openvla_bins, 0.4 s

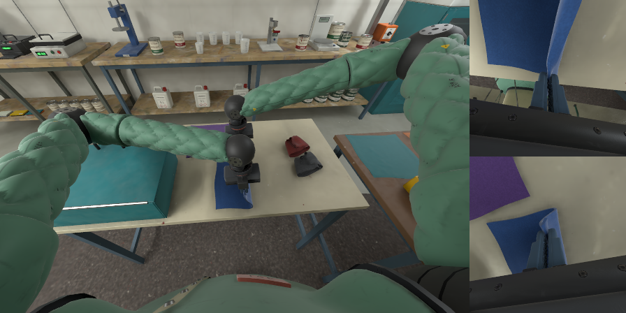R 28 -37 743, 11 66 75, 99 -10 -6, 4. L 35 120 601, 11 66 75, 99 -10 -6, 4. Base. Head -5 48. Camera 626, 0 -67 -75

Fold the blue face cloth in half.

106 134 130 130 139 117 0 109 133 131 129 138 116 0 128 128 128 128 128
